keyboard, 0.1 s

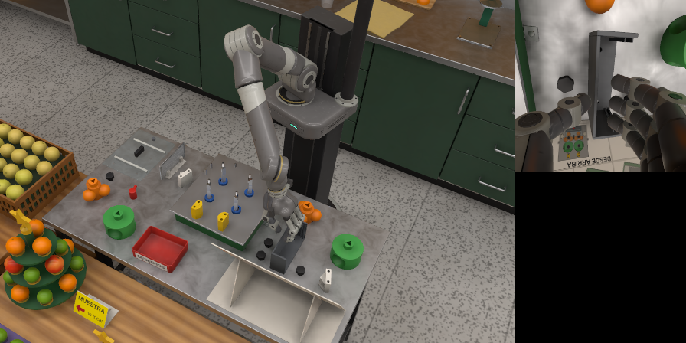R 148 1453 1133, 18 98 -9, 87 -21 -45, 23, tips 0 -24 176, 30 22 178, 0 22 178, -30 22 178. Base. Camera 1572, 3 72 70, 100 -4 0

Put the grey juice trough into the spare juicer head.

> f9 w1
